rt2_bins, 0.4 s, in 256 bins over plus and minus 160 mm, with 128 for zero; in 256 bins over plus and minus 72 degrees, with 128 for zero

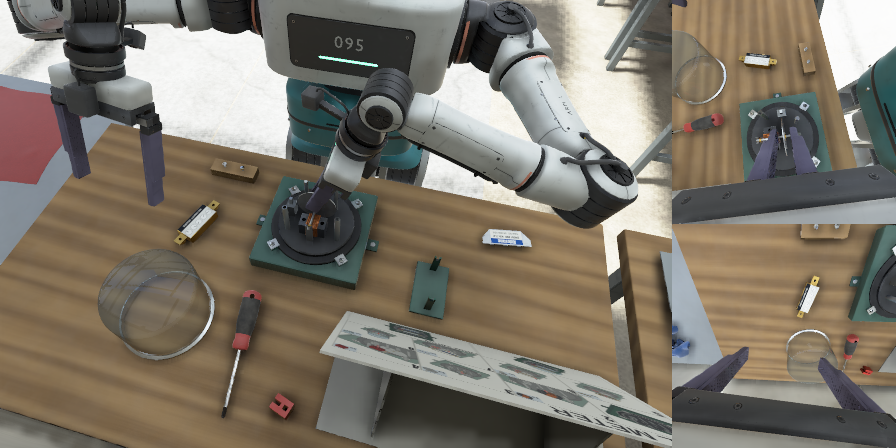R 423 -301 1072, 38 -6 -92, 16 99 0, 128. L 321 -14 987, -1 -37 -93, -100 4 0, 22. Base. Camera 747 111 1586, -53 -11 -84, -22 97 1

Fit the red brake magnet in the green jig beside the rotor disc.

0 134 138 125 128 129 132 80 128 129 140 128 128 130 210 128 128 128
